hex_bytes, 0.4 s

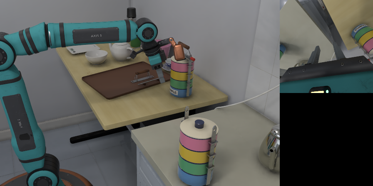R 89 543 1217, 31 95 9, -6 -7 100, 44. Base. Camera 753, 0 45 89, 100 1 0

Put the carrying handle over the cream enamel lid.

8F1C8894C74D8136D79A0800800800
